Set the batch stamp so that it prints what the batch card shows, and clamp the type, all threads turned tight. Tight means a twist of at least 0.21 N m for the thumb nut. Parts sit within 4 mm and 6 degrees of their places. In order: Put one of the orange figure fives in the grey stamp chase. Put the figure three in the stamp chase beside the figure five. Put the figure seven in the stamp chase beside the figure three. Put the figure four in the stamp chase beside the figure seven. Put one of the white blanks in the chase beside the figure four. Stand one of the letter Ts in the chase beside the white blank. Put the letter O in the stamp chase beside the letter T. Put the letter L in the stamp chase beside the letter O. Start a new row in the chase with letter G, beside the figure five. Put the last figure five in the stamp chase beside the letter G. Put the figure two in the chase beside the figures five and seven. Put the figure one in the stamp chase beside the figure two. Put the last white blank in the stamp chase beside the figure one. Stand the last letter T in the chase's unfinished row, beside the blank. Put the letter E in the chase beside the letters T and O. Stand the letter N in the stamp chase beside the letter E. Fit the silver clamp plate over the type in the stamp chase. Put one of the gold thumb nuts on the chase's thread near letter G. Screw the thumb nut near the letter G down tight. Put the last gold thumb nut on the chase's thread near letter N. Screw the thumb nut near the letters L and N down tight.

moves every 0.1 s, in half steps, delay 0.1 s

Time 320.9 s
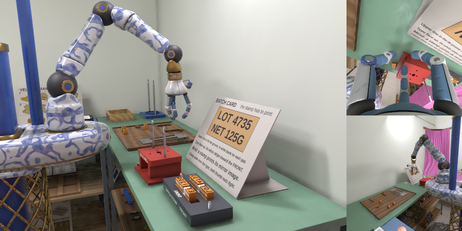C510 R506555554504600503534502406039t500472646i523514646m477514647e434450561

R528510595497450501500
R544512587497450501500
R556512581498450499500
R563510569500454500500
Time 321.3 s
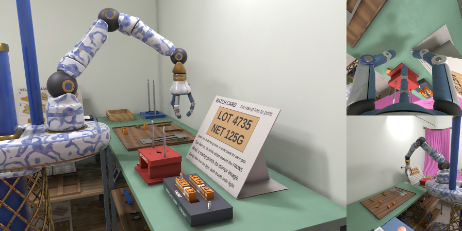C510 R513558577502600501570499428043t500471647i525515646m475515647e441459570

R563510556499458502500
R554510540500468500500
R541510529502476501500
R533510520503482499500
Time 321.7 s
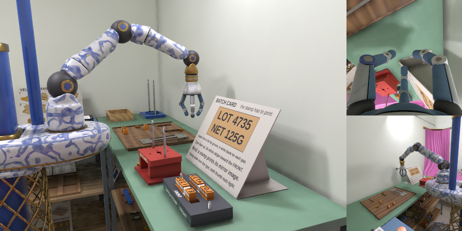C510 R524560587500600500586500449043t500471647i525515646m475515647e449468572

R530516517501486498500
R524520515500488500500
R521524512500490500500
R516528508501492498500
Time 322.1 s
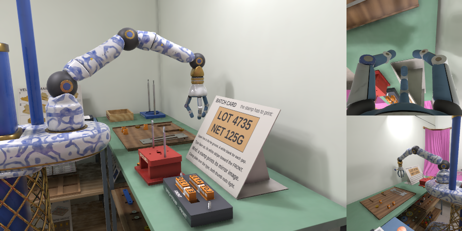C510 R530563592500600500591500460043t500471647i525515646m475515647e455476573

R511532506501494498500
R507544505500496500500
R506558502
R504554501
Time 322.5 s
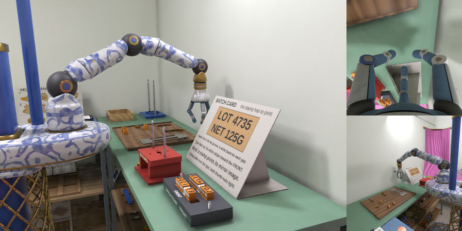C510 R533571593500600500593500464043t500471647i525515646m475515647e459482574

R502540501501498498500
R500522500
hold
hold
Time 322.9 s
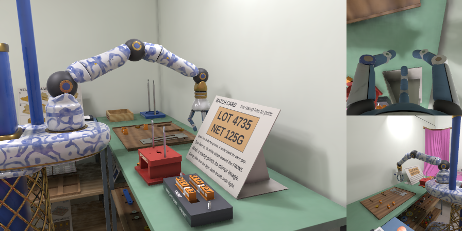C510 R534580593500600500594500465043t500471647i525515646m475515647e461487574

hold
R491498497500488500500t500497500i503501500m497502500
R477496492500474500500e487476502
R462494487500456500500e479460499
